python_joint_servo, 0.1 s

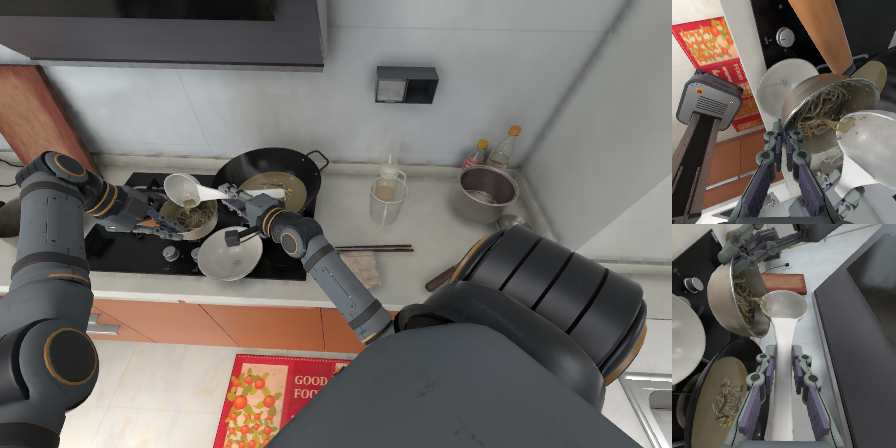R joints -6 -1 113 24 -26 77, 610 -173 1104, 98 18 -12, 15 -18 97, 20. L joints 65 -16 29 18 -93 -129, 640 -36 1056, -9 -40 -91, 60 -75 28, 2. Torso joints 843. Camera 112 -52 1571, 46 -42 -79, -67 -74 0
right.servo_j([-0.111, -0.014, 1.980, 0.427, -0.456, 1.352])
right.gripper.move(0.020)
left.servo_j([1.131, -0.273, 0.504, 0.311, -1.629, -2.252])
left.gripper.move(0.002)
torso.move(0.843)

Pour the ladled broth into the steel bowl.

right.servo_j([-0.132, -0.044, 1.967, 0.476, -0.380, 1.190])
right.gripper.move(0.000)
left.servo_j([1.126, -0.273, 0.514, 0.313, -1.631, -2.252])
left.gripper.move(0.000)
